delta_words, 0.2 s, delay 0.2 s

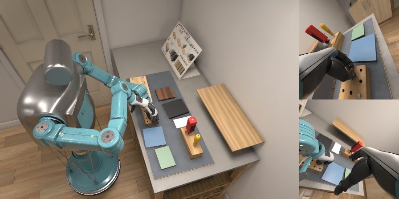R -41 962 697, 0 100 0, 100 0 -4, 96, tips 15 -12 123, 21 106 124, 4 106 125. L 15 1158 773, 1 100 0, -77 0 64, 16, tips 15 -31 125, 23 -62 125, 6 -62 125. Base. Camera 1219, 0 78 63, 100 0 0

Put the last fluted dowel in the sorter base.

R right 0 L right 0 close 13t500493500i501507500m500506500
